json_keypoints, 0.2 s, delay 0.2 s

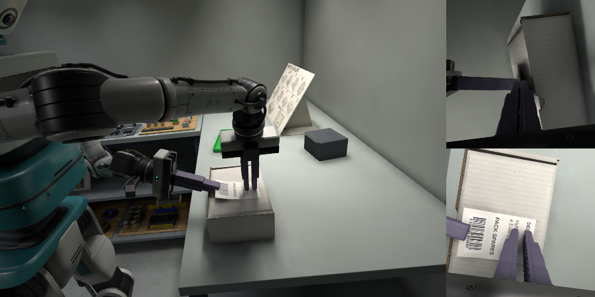R 593 9 95, 0 26 -97, 100 1 0, 9. L 500 9 95, 95 -19 -26, -26 5 -96, 0. Base. Camera 545 -562 467, -2 91 -42, 100 -2 -10
{"right": {"points": [593.1, -21.8, 211.0, 578.5, 8.7, 95.0, 607.6, 9.1, 95.1]}, "left": {"points": [386.9, 32.2, 126.7, 497.8, 9.8, 85.4, 503.0, 8.7, 105.0]}, "base": [0.0, 0.0, 0.000]}

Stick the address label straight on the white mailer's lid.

{"right": {"points": [593.2, -21.9, 209.0, 577.8, 8.8, 93.1, 607.4, 9.0, 93.0]}, "left": {"points": [387.0, 32.2, 131.9, 496.2, 10.1, 84.3, 504.8, 8.3, 116.5]}, "base": [0.2, 0.0, 0.000]}
